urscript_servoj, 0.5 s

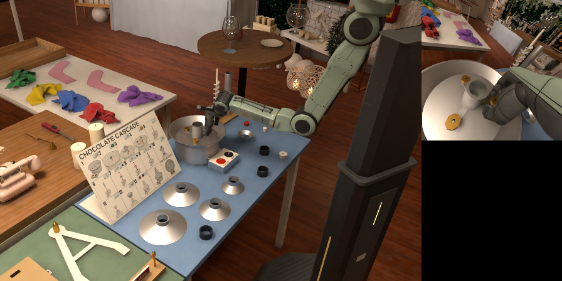R joints -35 11 84 -29 -69 66, 593 271 125, 8 16 -98, 92 -40 1, 17, tips 21 33 148, 21 85 151, 8 52 89, -13 48 80. Torso joints 828. Base. Camera -771 996 1113, 73 -40 -56, -46 -89 3
servoj([-0.6167, 0.1996, 1.4645, -0.4986, -1.2043, 1.1593])
rq_move(218)
set_thumb([0.021, 0.033, 0.148])
set_index([0.021, 0.085, 0.151])
set_middle([0.008, 0.052, 0.089])
set_ring([-0.013, 0.048, 0.080])
set_torso([0.828])
set_base([0.000, 0.000, 0.0000])

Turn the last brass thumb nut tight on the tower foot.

servoj([-0.5503, 0.1565, 1.5173, -0.4653, -1.1914, 1.0899])
rq_move(222)
set_thumb([0.020, 0.031, 0.149])
set_index([0.020, 0.078, 0.150])
set_ring([-0.013, 0.049, 0.079])
set_base([0.000, 0.000, -0.0003])
